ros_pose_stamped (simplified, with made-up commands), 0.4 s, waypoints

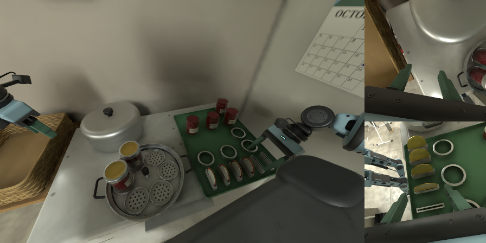R 293 -398 80, 10 64 -76, 99 -15 0, 80. L 606 254 204, 13 -11 -99, -67 -74 -1, 58. Base. Camera 176 -35 497, 67 -30 -68, -41 -91 0
right_pose: {position: {x: 0.2930, y: -0.3981, z: 0.0801}, orientation: {x: -0.711, y: -0.614, z: -0.261, w: 0.224}}
right_gripper: {position: 0.0801}
left_pose: {position: {x: 0.6055, y: 0.2543, z: 0.2042}, orientation: {x: 0.929, y: -0.360, z: 0.082, w: 0.026}}
left_gripper: {position: 0.0580}
base: {forward: 0.0000, left: 0.0000, turn_left: 0.000}

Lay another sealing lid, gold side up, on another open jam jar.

right_pose: {position: {x: 0.2970, y: -0.3691, z: 0.0464}, orientation: {x: -0.710, y: -0.615, z: -0.261, w: 0.223}}
left_pose: {position: {x: 0.6055, y: 0.2547, z: 0.2042}, orientation: {x: 0.929, y: -0.360, z: 0.082, w: 0.026}}
base: {forward: 0.0001, left: 0.0001, turn_left: 0.000}
